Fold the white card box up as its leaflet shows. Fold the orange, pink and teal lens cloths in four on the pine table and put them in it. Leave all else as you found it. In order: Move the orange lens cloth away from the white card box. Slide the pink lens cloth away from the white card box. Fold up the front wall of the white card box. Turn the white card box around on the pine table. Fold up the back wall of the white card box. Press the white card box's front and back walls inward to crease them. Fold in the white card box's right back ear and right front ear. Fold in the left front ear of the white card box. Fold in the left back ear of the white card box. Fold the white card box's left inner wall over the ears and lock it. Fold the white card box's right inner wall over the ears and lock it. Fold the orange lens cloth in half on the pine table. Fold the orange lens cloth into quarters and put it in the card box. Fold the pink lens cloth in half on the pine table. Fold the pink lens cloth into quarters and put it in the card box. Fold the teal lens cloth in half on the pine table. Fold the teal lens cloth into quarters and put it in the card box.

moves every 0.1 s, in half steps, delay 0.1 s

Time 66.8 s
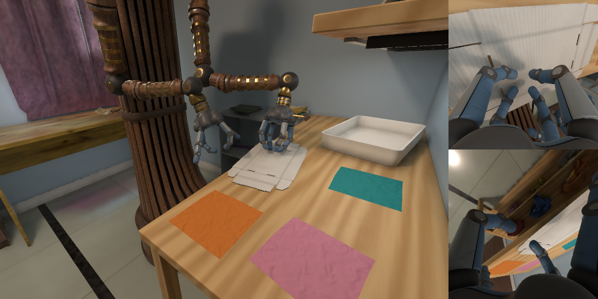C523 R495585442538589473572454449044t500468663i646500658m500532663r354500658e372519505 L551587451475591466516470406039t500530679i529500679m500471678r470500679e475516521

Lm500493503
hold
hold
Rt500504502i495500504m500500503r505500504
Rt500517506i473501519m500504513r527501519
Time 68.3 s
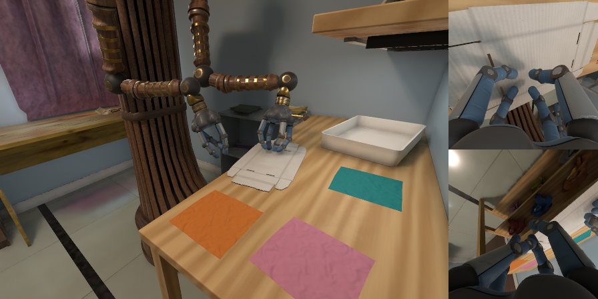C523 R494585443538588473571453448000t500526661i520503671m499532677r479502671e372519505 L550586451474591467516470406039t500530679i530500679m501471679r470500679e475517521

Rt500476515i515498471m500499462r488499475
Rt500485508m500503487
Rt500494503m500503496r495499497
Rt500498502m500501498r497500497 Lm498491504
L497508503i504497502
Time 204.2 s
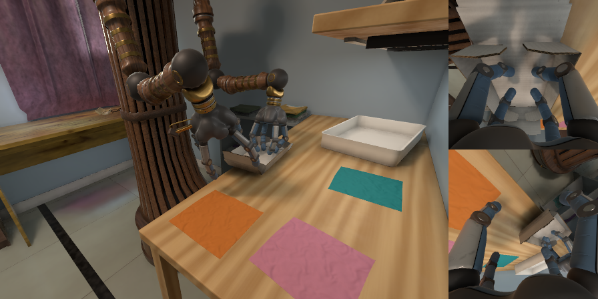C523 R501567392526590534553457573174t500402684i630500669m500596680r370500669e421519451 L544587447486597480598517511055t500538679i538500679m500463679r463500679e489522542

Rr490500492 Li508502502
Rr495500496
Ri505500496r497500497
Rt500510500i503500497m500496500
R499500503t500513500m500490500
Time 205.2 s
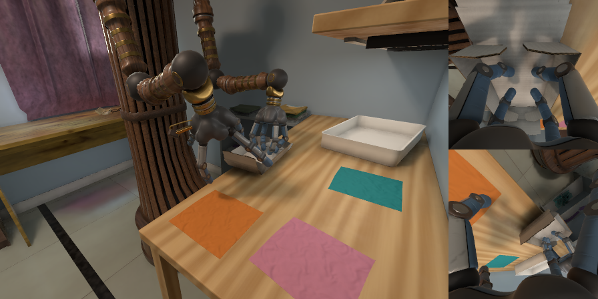C523 R501567392526590534553457573166t500407679i646500657m500592679r354500658e421519451 L544587447486597480598516511055t500537679i538500679m500463679r463500679e488522543

R499502503t500507500m500489500
R501502502t500507500m500489500
R500504500t500508500m500488500 Li507503503
Rt500508500m500488500
R498502501t500508500m500488500
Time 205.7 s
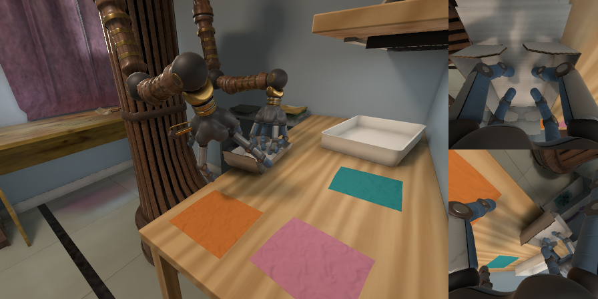C523 R501568392526590534553457573137t500418679i646500657m500574679r354500658e421520451 L544587447486597480598516511055t500537679i538500679m500463679r463500679e488522543

R499502503t500508500m500488500
R501504502t500508500m500488500
Rt500508500m500488500
R500502500t500510500m500488500
R498502501t500512500m500487500
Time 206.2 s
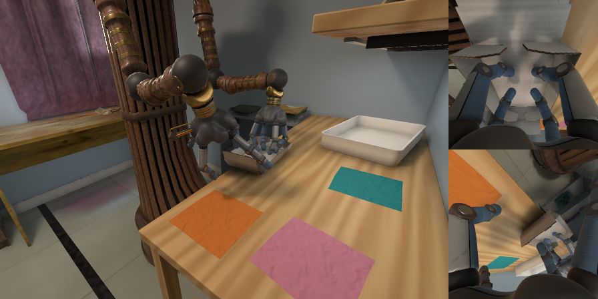C523 R501569392526590534553457573107t500430679i646500657m500557679r354500658e421520451 L544587447486597480598517511055t500537679i538500679m500463679r463500679e488522543

R499502503t500512500m500487500
R499502503t500512500m500487500
R501502502t500513500m500487500
R500502500t500513500m500487500
R500502500t500513500m500487500
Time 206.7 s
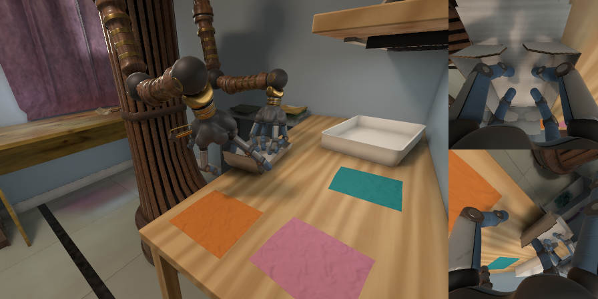C523 R501570392526590534553457573068t500450679i646500657m500538679r354500658e421520451 L544587447486597480598517511055t500537679i538500679m500463679r463500679e488522543

R498502501t500513500m500492500
R499502503t500513499m500493499
R499502503t500513499
R500502500t500501499m500496498 Lt500505502
R500502500t500504498i497500503m500489496r503500503
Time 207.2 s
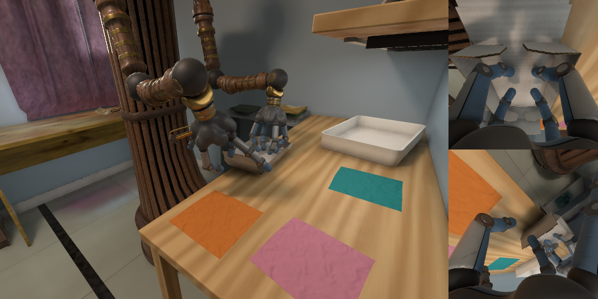C523 R500571392526590534553457573036t500470678i646500657m500526679r354500658e421520451 L544587447486597480598517511055t500537679i538500679m500463679r463500679e488522543

R501502502t500503500i500499500m500499500r500499500
R499504503t500503501i500500499
Rt500502501i501500499r499500499
R500502500t500499500m500501500
R500502500t500506497i497500503m500490496r503500503 Li507503504
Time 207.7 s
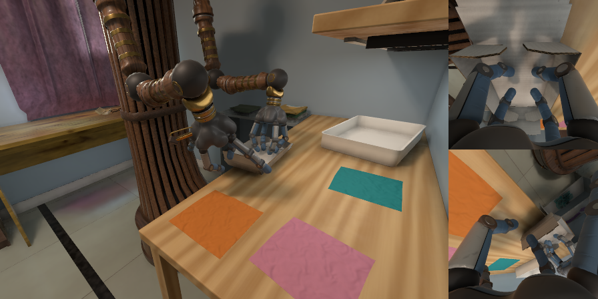C523 R500572392526590534553457573032t500472678i646500657m500524678r354500658e421520451 L544587447486597480598517511055t500537679i538500679m500463679r463500679e488522543

R500504500t500503501i500500501m500501501r500500499
Rt500504499i498500502m500495498r502500502
R499502503t500497502i501500499m500506503r499500499
R499502503t500499501r496500496 Lt500504501i507502503
R501502502i502500498m500505502r497500497
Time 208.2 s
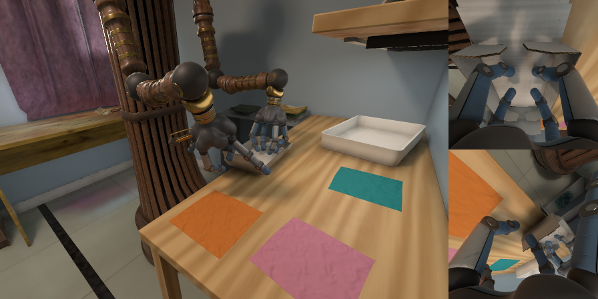C523 R500573392526590534553457573027t500475678i644500660m500521678r357500660e420520451 L544587447485597480598517511056t500538679i538500679m500463679r463500679e489522542

R500502500i504500497r497500497 L495516504
R500502500r496500496
R498502501i502500498 Lt500503502
R499502503
R499502503
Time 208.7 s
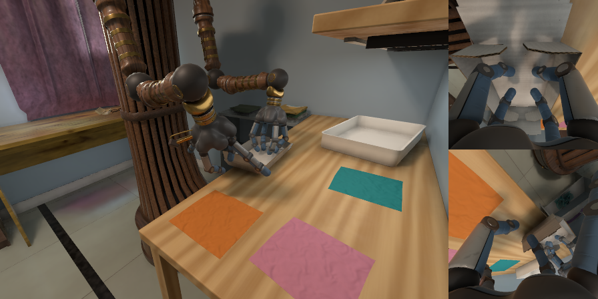C523 R500574392526590534553457573031t500475679i646500657m500525679r357500660e420520451 L544587447485597480598517511056t500538679i538501679m500463679r463500679e489522542

R501502502 Lt500503501i508502502
R502502504
R502502506 Li508501502
R503504507
R505504507
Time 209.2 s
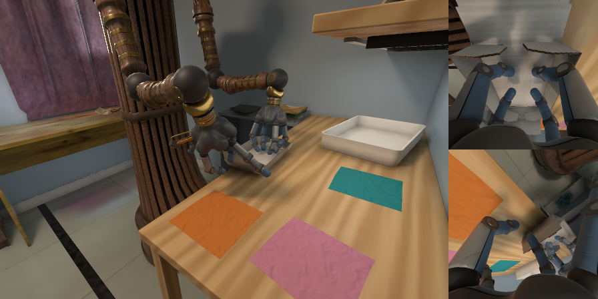C523 R501575392526590534553457573031t500475679i646500658m500525679r357500660e420520452 L544587447486597480598517511056t500538678i538500679m500463679r463500679e489522543

R505502507
R503502507 Lt500503502
R503502507
R503502507
R503502507 Li507502503
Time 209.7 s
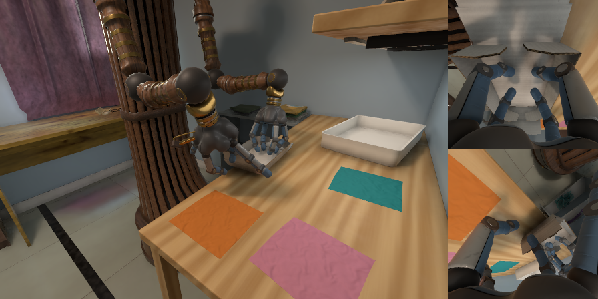C523 R502576394526590534553457573031t500475679i646500658m500525679r357500660e420520452 L544587447486597480598517511055t500537679i538500679m500463679r463500679e488522543

R503504507
R503504507
R503502507
R502502506
R502502506
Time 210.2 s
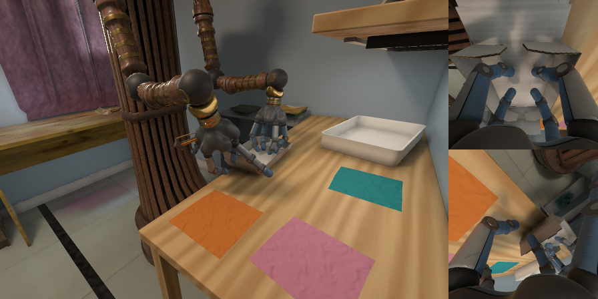C523 R503577395526590534553457573031t500475679i646500658m500525679r357500660e420520453 L544587447486597480598517511055t500537679i538500679m500463679r463500679e488522543

R503502507
R503502507
hold
hold
hold
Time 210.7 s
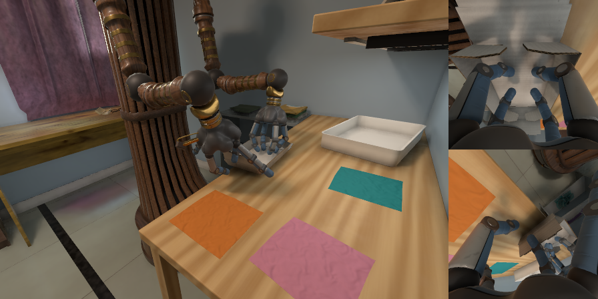C523 R504578396526590534553457573031t500475679i646500658m500525679r357500660e420520453 L544587447486597480598517511055t500537679i538500679m500463679r463500679e488522543

R502498504
R506498508
R507498512
R508496514
R508496514
R508496514
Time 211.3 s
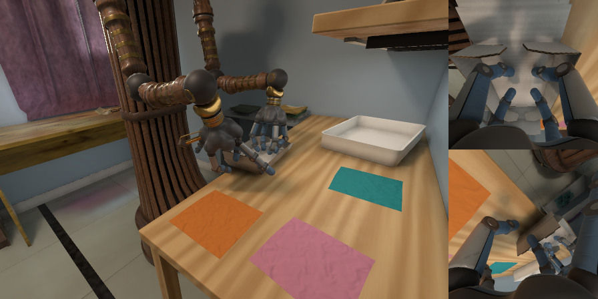C523 R506577399526590534553457573030t500475679i646500658m500525679r357500660e420520454 L544587447486597480598517511055t500537679i538500679m500463679r463500679e488522543

R509496516
R512496517
R512496517
R512496517
R512496519
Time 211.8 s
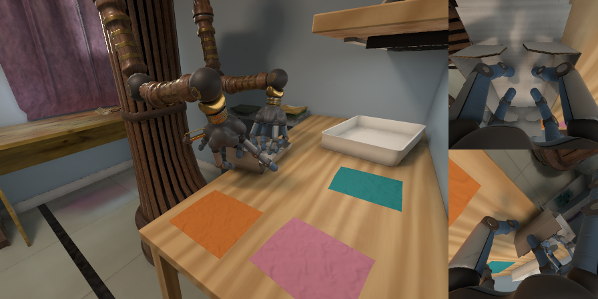C523 R509576403526590534553457573030t500475679i646500658m500525679r357500660e420521455 L544587447486597480598517511055t500537679i538500679m500463679r463500679e488522543

R513494520
R513494520
R512494519
R511496519
R511496521e508498508
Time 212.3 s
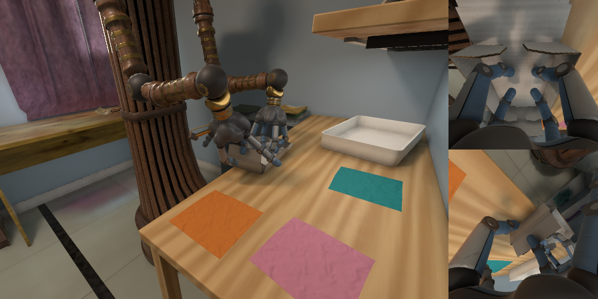C523 R512575408526590534554457573030t500475679i646500658m500524679r357500660e420521457 L544587447486597480598517511055t500537679i538500679m500463679r463500679e488522543

R513498520
R513500520
R512502519
R512502517
R511506515
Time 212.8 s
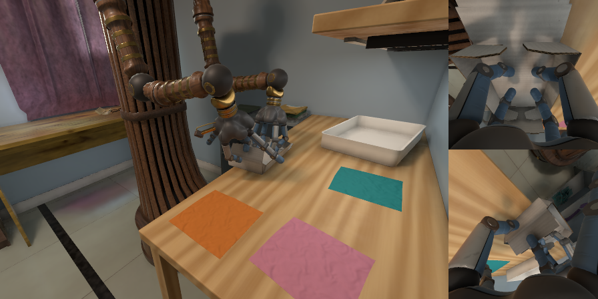C523 R516575413526590534553457573029t500475679i646500658m500523678r357500660e421521458 L544587447486597480598517511055t500537679i538500679m500463679r463500679e488522543

R509508516m500503501
R508510514
R507512512
R507514510m500505502
R505514511
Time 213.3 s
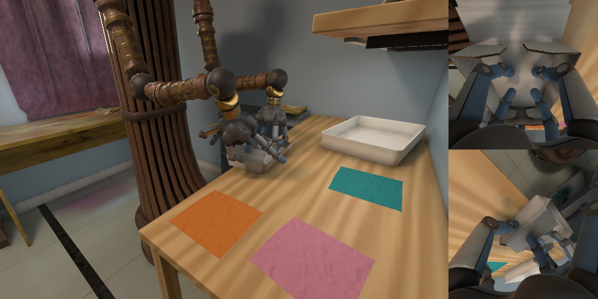C523 R518578416526590534553457573028t500475679i646500658m501522677r357500660e421521459 L544587447486597480598517511055t500537679i538500679m500463679r463500679e488522543

R504514509m499506503
R503512507
R501508506m499507504
R500506504 Lt500504501
Rm499508504
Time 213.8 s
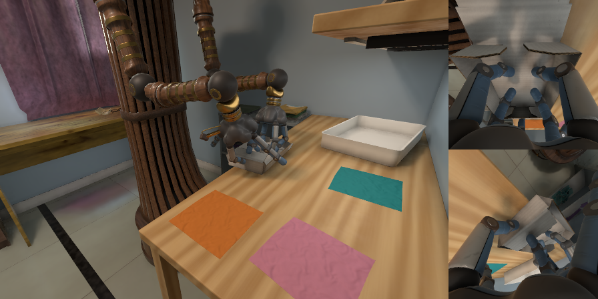C523 R519579417526590534553457573028t500475679i646500658m500523677r357500660e421521459 L544587447486597480598517511056t500538679i538500679m500463679r463500679e488522543

hold
Rm499509505 Lt500503501
R498502501
R497498497
R493494494m500508504 Li507501503
R491490489 Lt500502502
